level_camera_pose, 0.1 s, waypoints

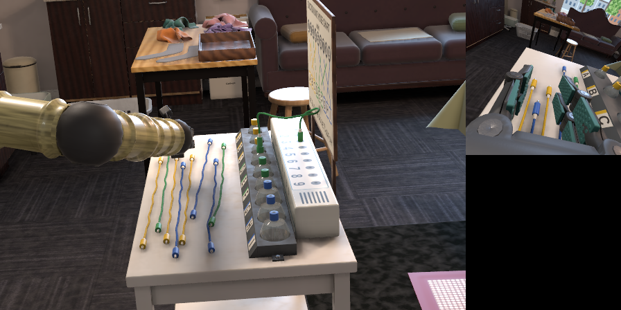R -182 627 1926, -5 33 94, 100 -1 5, 44. Base. Camera 1515, -2 33 94, 100 6 0
R455657731495533594600499505044 B500500500

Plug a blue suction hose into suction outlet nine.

R454658731496532595600500505044
